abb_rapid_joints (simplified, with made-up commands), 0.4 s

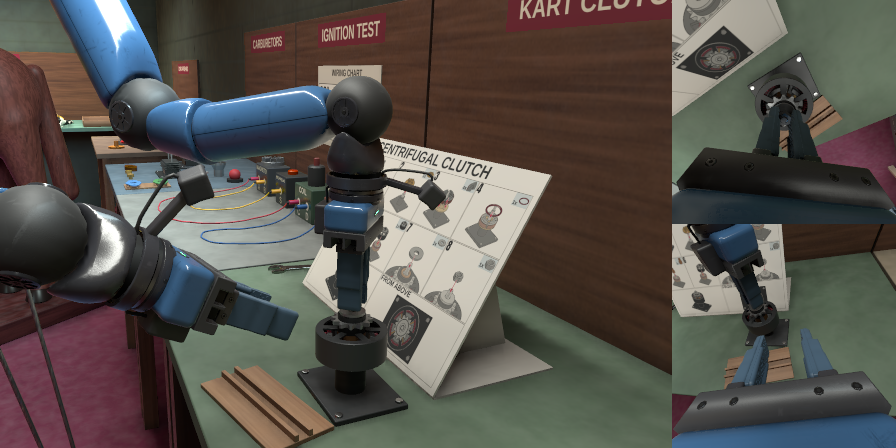R joints -7 -4 99 50 -55 120, 529 -25 1006, 54 69 -48, 79 -62 0, 44. L joints -10 24 76 0 -101 -170, 572 130 971, -1 1 -100, 0 -100 -1, 16. Torso joints 826. Base. Camera 744 -509 1234, -28 93 -25, 96 30 2
T_ROB_R: MoveAbsJ [-6.5,-4.3,98.7,49.6,-54.6,119.7], v10, fine, tool0;
T_ROB_R: g_MoveTo 44.2;
T_ROB_L: MoveAbsJ [-10.0,24.2,76.0,-0.3,-100.8,-169.9], v10, fine, tool0;
T_ROB_L: g_MoveTo 15.8;
Set_torso [826.1];
Set_base [0.0,0.0,0.0];

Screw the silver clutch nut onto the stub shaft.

T_ROB_L: MoveAbsJ [-9.9,24.3,76.0,-0.2,-100.8,-166.8], v10, fine, tool0;
T_ROB_L: g_MoveTo 27.9;
Set_base [0.0,0.1,0.0];
